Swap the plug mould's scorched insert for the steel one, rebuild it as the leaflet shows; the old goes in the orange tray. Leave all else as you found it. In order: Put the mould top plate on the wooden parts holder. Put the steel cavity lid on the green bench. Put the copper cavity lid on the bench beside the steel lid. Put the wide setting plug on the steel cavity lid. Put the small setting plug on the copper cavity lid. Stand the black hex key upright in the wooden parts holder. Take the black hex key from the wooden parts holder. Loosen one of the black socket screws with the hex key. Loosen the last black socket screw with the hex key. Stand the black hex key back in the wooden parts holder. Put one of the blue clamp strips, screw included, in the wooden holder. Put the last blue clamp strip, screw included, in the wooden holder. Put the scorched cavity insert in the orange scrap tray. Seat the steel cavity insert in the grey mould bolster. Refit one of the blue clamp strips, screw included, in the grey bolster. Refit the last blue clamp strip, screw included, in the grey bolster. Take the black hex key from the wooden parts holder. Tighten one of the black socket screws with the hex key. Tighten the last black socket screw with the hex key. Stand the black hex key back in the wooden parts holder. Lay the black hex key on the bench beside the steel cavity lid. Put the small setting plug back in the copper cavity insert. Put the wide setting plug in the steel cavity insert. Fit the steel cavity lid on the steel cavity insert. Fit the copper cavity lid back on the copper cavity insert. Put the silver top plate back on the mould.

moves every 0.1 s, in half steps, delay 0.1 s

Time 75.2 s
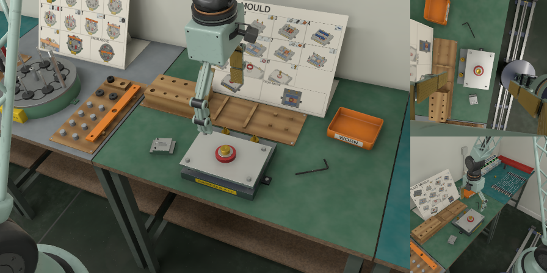C546 R492665438500600500456500410176e452482387

R502508501e502508501
R502520501e502522501
R500536500e502536501
R498548499e503546505
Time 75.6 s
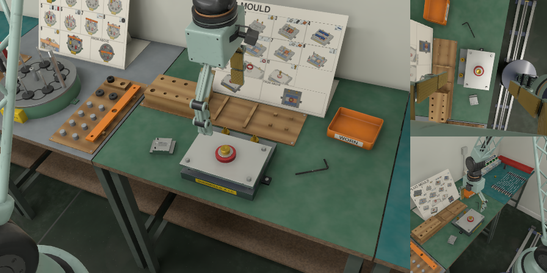C546 R493667438500600500456500410176e452484387

R500552500e505548505
R502552501e505548505
R500544500e501544502
R500538500e499540498
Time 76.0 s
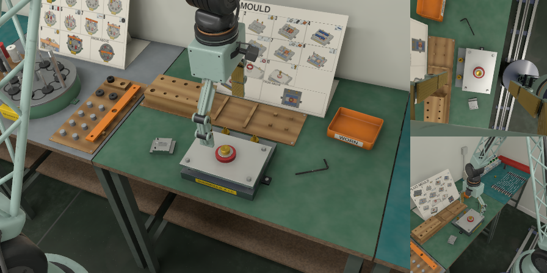C546 R492678438500600500456500410176e453493388

R500540500e498542499
R500542500e498544499
R500546500e500546500
R498544499e500544500
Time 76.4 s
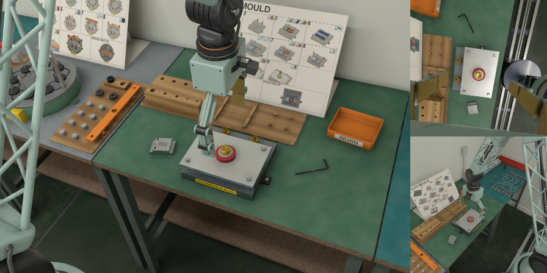C546 R493686438500600500456500410176e453502388

R500542500e500542500
R500536500e497540497
R500524500e492534490
hold
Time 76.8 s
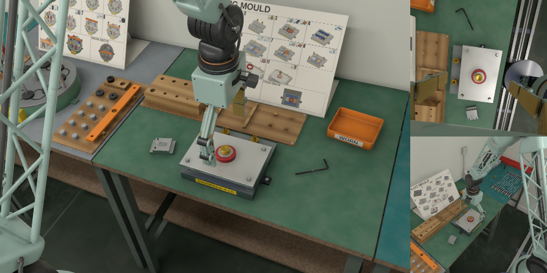C546 R492695438500600500456500410176e453510388

hold
hold
hold
hold
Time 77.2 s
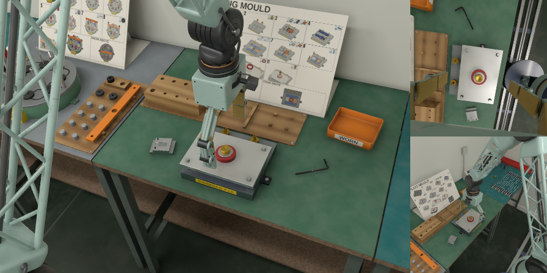C546 R492696438500600500456500410176e452512387

hold
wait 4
R500520500500500500497
R498542499500500500493
R498558499
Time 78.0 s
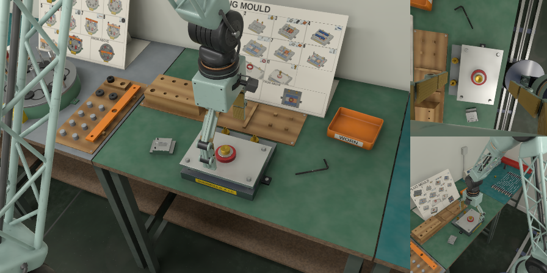C546 R492698438500600500456500410176e452513387

R498556499500500500490
R498550499
R498544499
R498526499500498500500
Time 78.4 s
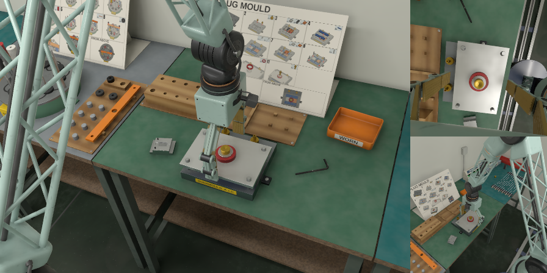C546 R492710438500600500456500410166e458519395

hold
R500498500
hold
R500500500500502500464
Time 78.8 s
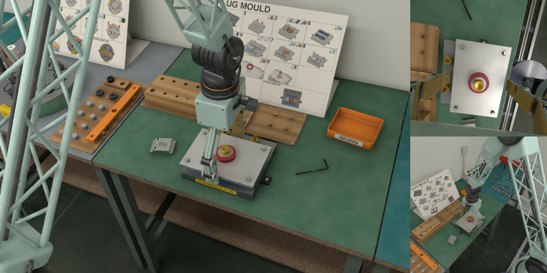C546 R492712438500600500457500410166e460521397

R500500500
R500500500500500500500
hold
hold
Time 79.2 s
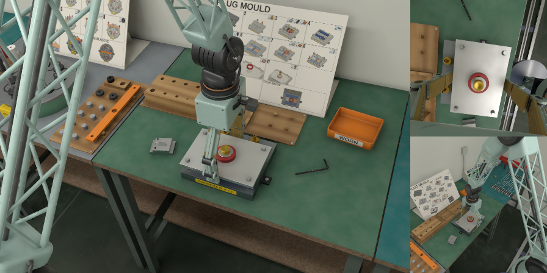C546 R492712438500600500456500410146e460521397

hold
hold
hold
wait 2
R500478500
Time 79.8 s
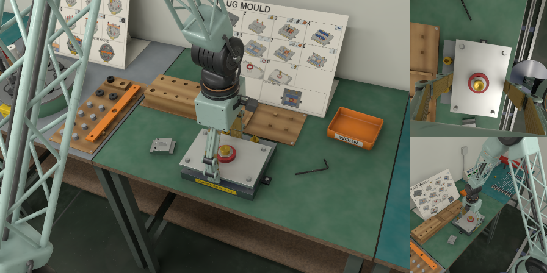C546 R492712438500600500456500410143e460521397

R499458504
R488446522
R475448545
R460466572
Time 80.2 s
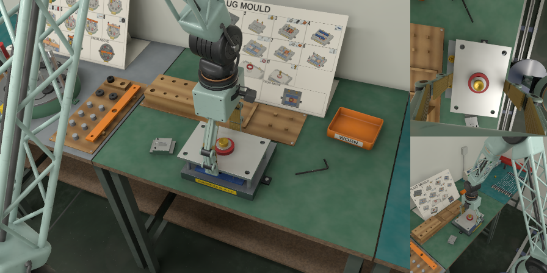C546 R490705440499600500456499410143e456518394

R449480588
R444496597
R445494595
R444494597
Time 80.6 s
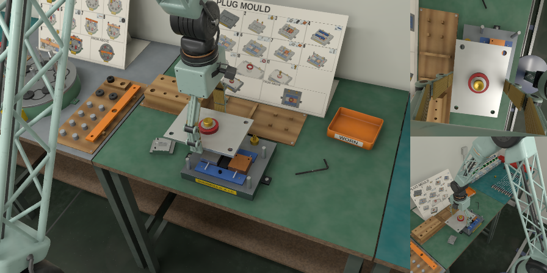C546 R480702458501600498456498410143e448519401

R444496597
R445496595
R445494595
R445494595
